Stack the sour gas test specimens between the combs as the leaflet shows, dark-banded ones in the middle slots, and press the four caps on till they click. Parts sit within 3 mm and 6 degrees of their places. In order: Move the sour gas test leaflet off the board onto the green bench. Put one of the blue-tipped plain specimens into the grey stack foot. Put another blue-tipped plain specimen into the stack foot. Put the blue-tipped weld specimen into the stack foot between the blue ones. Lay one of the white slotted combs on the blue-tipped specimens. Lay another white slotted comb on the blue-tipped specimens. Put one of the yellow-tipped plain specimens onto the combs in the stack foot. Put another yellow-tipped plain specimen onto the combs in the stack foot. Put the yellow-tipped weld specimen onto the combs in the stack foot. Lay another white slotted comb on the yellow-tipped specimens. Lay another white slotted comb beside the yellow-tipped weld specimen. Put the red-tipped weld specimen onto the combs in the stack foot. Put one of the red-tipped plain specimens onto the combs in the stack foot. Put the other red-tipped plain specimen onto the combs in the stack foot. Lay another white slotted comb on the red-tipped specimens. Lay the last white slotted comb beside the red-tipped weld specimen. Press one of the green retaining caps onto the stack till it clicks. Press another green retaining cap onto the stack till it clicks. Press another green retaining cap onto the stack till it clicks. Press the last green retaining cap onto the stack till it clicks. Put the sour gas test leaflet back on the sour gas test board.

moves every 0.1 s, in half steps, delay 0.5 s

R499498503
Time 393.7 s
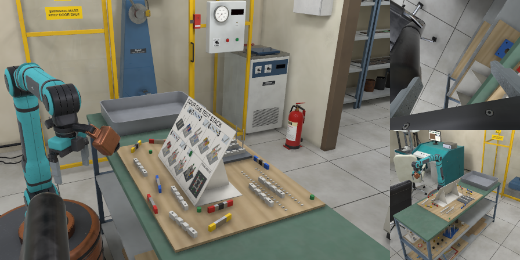C524 R407642488500600500540500592110

hold
R498496505 B501499500
R497496508
R497496508 B502498500
R496496511 B502498500
R494498512 B503497500
R493498514 B504497500
R492498517 B505496500
R493498519 B505495500
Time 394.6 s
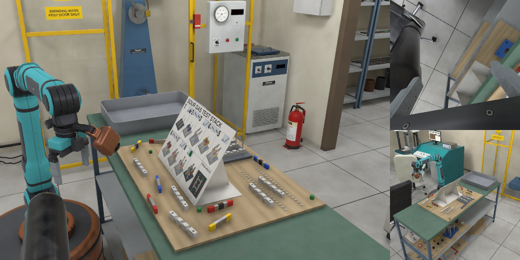C524 R407642488500600500540500592110

R490498520 B506495500
R489496523 B506495500
R490496525 B507494500
R488496526 B507493500
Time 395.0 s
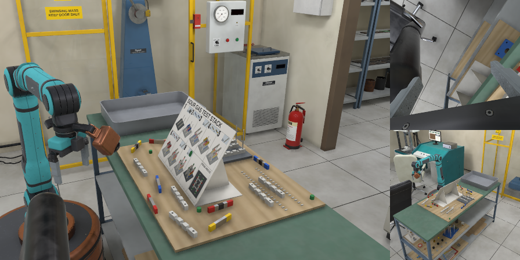C524 R407642488500600500540500592110

R488498526 B508493500
R487498528 B509493500
R486498531 B509492500
R485496534 B509491500
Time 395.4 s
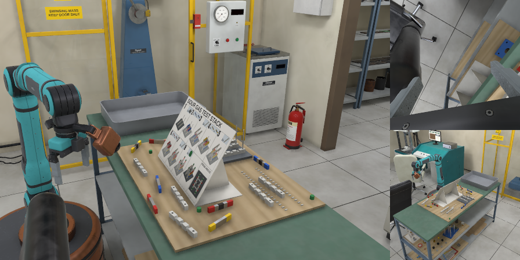C524 R407642487500600500540500592110

R483496535 B510491500
R484498536 B511491500
R484498536 B511491500
R482498537 B511490500
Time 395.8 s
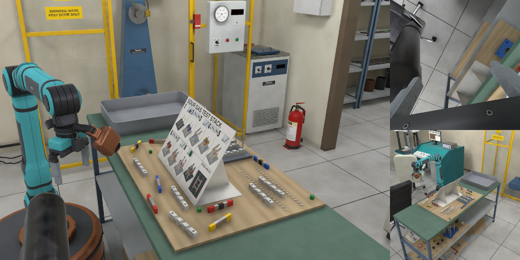C524 R408642487500600500540500592110

R481498540 B511490500
R481498540 B512489500
R480496543 B512489500
R480496543 B512489500
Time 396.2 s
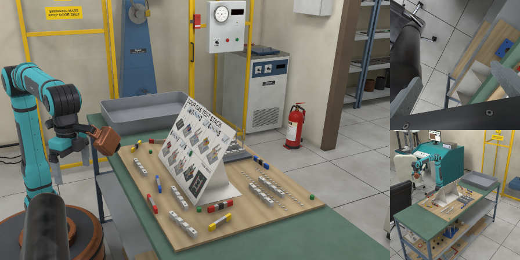C524 R408642487500600500540500592110

R480498543 B513489500
R479496545 B513489500
R480498543 B513488500
R479496545 B513488499
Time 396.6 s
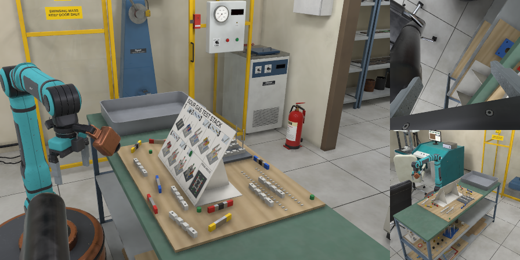C524 R408642487500600500540500592110

R479498545 B514488499
R479500545 B514488500
R478498546 B514488500
R478496546 B513488500
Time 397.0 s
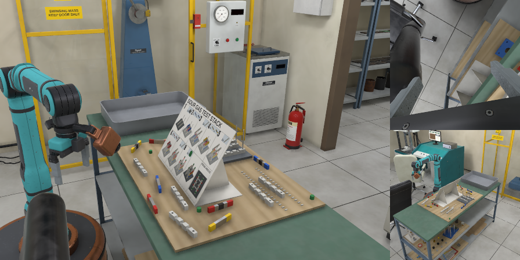C524 R408642487500600500540500592110

R478498546 B513488500
R478496548 B514488500
R479498545 B514488500
R479498545 B514488500
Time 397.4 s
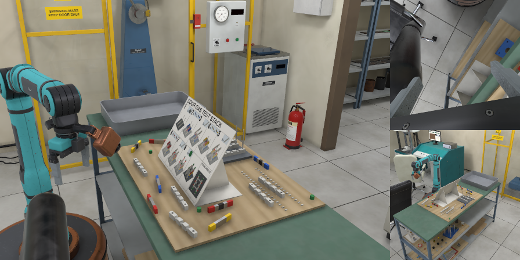C524 R408642487500600500540500592110

R478498546 B513488500
R478498546 B513488500
R479498545 B513488500
R478498543 B513489500
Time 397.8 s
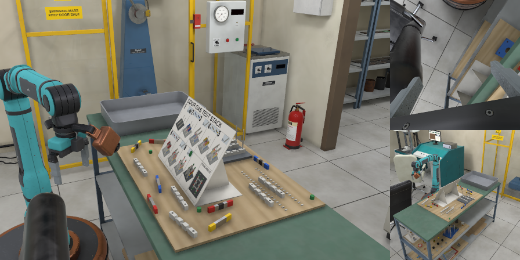C524 R408642487500600500540500592110

R480498543 B513489500
R480498543 B512489500
R481498540 B512489500
R480498538 B512490500
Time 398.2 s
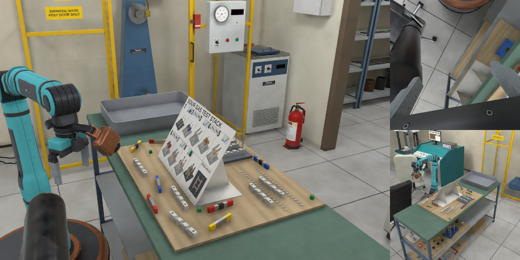C524 R407642487500600500540500592110

R480498538 B512490500
R480498538 B511490500
R482498537 B511490500
R481498535 B510491500
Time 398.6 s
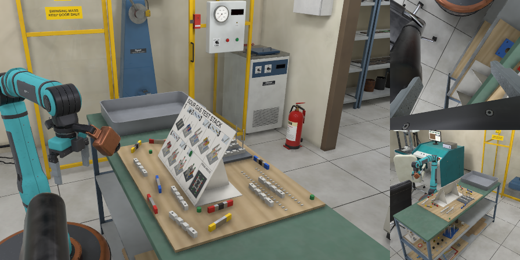C524 R407642487500600500540500592110

R485498534 B510491500
R484498532 B509492500
R484498532 B509492500
R485498529 B508493500
